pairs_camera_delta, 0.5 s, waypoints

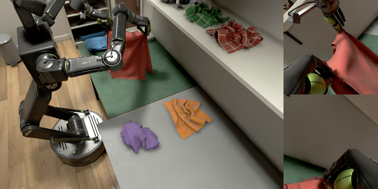R 24 -386 1173, 23 55 81, 96 -28 -8, 0, tips 16 37 123, 23 48 125, 4 45 125, -12 47 122, -28 49 110. L -224 -425 1216, 21 56 80, -96 28 6, 0, tips 13 -59 116, 21 -64 125, 3 -67 124, -12 -62 121, -28 -85 110. Base. Camera 1803, 0 -65 -76

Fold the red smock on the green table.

R: position x=+15 y=-8 z=-43 rotation rx=+4.3 ry=+8.2 rz=+4.9 thumb thumb_x=+1 thumb_y=+21 thumb_z=-9 index index_x=-4 index_y=-14 index_z=-6 middle middle_x=+0 middle_y=-5 middle_z=-3 ring ring_x=+0 ring_y=+0 ring_z=+0 little little_x=+0 little_y=+0 little_z=+0 | L: position x=+39 y=-57 z=+1 rotation rx=+5.7 ry=+11.0 rz=+8.9 thumb thumb_x=+7 thumb_y=-18 thumb_z=-13 index index_x=-1 index_y=+21 index_z=-9 middle middle_x=+1 middle_y=+8 middle_z=-3 ring ring_x=+0 ring_y=+0 ring_z=+0 little little_x=+0 little_y=-1 little_z=+0 | base forward=+0 left=+0 turn_left=+0.0
